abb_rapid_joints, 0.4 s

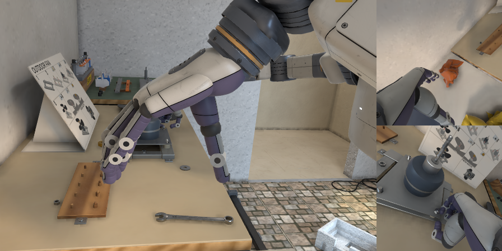R joints 54 71 -62 84 69 -50 19, 586 -496 31, -6 0 -100, 100 -7 -6, 8, tips 17 31 106, 17 65 109, 6 43 74, -10 40 66, -22 39 59. L joints 72 64 -47 112 68 -89 38, 544 314 258, 0 0 -100, -100 4 0, 96, tips 15 12 123, 21 -106 124, 4 -106 125, -13 -107 122, -28 -104 102. Torso joints 662. Base. Camera 534 640 414, -2 -95 -31, -100 0 6
T_ROB_R: MoveAbsJ [54.3,71.4,-62.2,84.1,69.1,-50.2,19.3], vmax, fine, tool0;
T_ROB_R: g_MoveTo 8.3;
T_ROB_R: Set_thumb [17.4,30.9,106.1];
T_ROB_R: Set_index [17.3,65.1,108.7];
T_ROB_R: Set_middle [6.3,43.4,73.9];
T_ROB_R: Set_ring [-9.8,40.2,65.6];
T_ROB_R: Set_little [-21.6,39.5,59.1];
T_ROB_L: MoveAbsJ [71.9,64.1,-47.3,112.2,68.2,-88.6,37.5], vmax, fine, tool0;
T_ROB_L: g_MoveTo 96.0;
T_ROB_L: Set_thumb [15.1,12.0,123.1];
T_ROB_L: Set_index [21.1,-105.7,124.2];
T_ROB_L: Set_middle [4.0,-106.2,125.3];
T_ROB_L: Set_ring [-12.5,-106.9,121.5];
T_ROB_L: Set_little [-28.1,-104.4,102.2];
Set_torso [662.3];
Set_base [0.0,0.0,0.0];

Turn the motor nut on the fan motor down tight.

T_ROB_R: MoveAbsJ [49.8,72.0,-61.0,86.1,59.7,-37.3,27.1], vmax, fine, tool0;
T_ROB_R: g_MoveTo 7.8;
T_ROB_R: Set_thumb [17.2,31.3,106.2];
T_ROB_R: Set_index [17.2,62.8,107.9];
T_ROB_R: Set_middle [6.3,43.5,73.6];
T_ROB_R: Set_ring [-9.8,40.1,65.6];
T_ROB_R: Set_little [-21.4,39.5,58.5];
T_ROB_L: MoveAbsJ [71.8,64.4,-47.2,112.4,68.3,-88.5,37.5], vmax, fine, tool0;
Set_base [0.0,0.1,0.0];
